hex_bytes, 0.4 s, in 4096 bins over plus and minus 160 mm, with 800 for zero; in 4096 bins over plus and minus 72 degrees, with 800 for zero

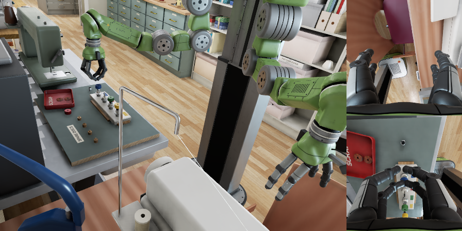R -306 505 1100, 0 100 0, 80 0 60, 3, tips 19 -14 144, 18 4 142, -18 6 142, -18 -6 142. L 366 443 458, 0 100 0, -93 0 -38, 126, tips 18 74 147, 18 -74 147, -18 -74 147, -18 74 147. Base. Camera 625, 6 52 85, 99 -12 0

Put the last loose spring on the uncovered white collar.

92F8028E8800800800D568007B98278008AD8488008A984C80075784C7FC8007FD800800800000800800800800800800800800800800800800800800800
